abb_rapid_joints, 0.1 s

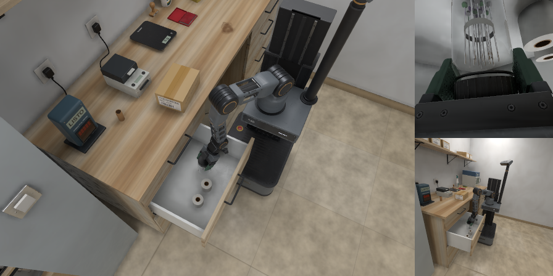R joints 30 70 116 -1 -36 0, 410 -201 568, 44 -25 -86, 49 87 0, 73. Torso joints 430. Camera 962 102 1964, -44 -23 -87, -46 89 0
MoveAbsJ [30.1,69.8,116.0,-0.6,-36.4,0.0], vmax, fine, tool0;
g_MoveTo 73.1;
Set_torso [429.7];

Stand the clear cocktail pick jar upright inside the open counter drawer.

MoveAbsJ [30.1,71.3,114.7,-0.6,-36.6,0.0], vmax, fine, tool0;
g_MoveTo 67.7;
